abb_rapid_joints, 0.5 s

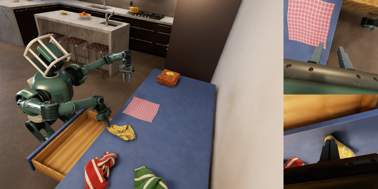R joints 113 17 -112 99 -91 69 -98, 497 -25 878, 35 0 -94, 0 100 0, 2. L joints 116 63 -86 91 -73 104 -58, 460 342 1050, 16 -17 -97, -99 0 -16, 38. Torso joints 265. Base. Camera 952 -758 1761, -25 78 -57, 93 37 10
T_ROB_R: MoveAbsJ [113.2,16.7,-111.5,99.0,-90.8,69.0,-98.0], vmax, fine, tool0;
T_ROB_R: g_MoveTo 1.9;
T_ROB_L: MoveAbsJ [116.4,63.4,-86.0,90.9,-73.1,104.1,-58.2], vmax, fine, tool0;
T_ROB_L: g_MoveTo 38.4;
Set_torso [265.4];
Set_base [0.0,0.0,0.0];

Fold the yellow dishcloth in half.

T_ROB_R: MoveAbsJ [112.4,17.0,-111.9,101.0,-91.3,68.6,-96.2], vmax, fine, tool0;
T_ROB_R: g_MoveTo 0.0;
Set_base [-0.1,0.0,0.0];
